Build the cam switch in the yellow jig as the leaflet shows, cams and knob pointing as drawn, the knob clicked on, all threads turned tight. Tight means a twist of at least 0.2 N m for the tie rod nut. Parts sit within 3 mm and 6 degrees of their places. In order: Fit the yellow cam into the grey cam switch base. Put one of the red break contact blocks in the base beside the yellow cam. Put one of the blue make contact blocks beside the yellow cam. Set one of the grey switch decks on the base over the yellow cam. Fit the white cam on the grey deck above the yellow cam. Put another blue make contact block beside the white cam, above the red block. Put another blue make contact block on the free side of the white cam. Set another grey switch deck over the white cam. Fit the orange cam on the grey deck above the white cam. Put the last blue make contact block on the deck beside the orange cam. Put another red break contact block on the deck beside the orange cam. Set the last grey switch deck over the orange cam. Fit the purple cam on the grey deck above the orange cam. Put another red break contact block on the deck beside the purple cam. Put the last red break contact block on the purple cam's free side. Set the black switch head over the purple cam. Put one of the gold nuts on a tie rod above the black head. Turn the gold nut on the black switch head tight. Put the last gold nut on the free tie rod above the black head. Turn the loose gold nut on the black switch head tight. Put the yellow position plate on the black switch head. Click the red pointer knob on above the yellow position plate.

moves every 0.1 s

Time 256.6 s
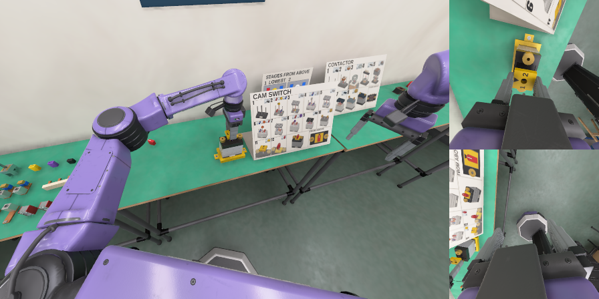C550 R605585322500600500565500424094e624542241 L506612364499600500528500404043e436563318

L499503499500501501500
L499505499
L500506500
L500507500
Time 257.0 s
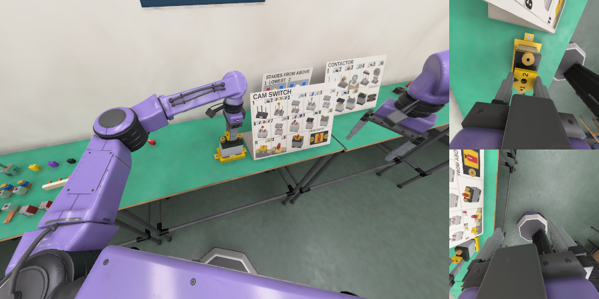C550 R605585322500600500565500424094e624542241 L506614363498600500527500404043e436563318

L500507500
L500507500
L500507500
L500507500
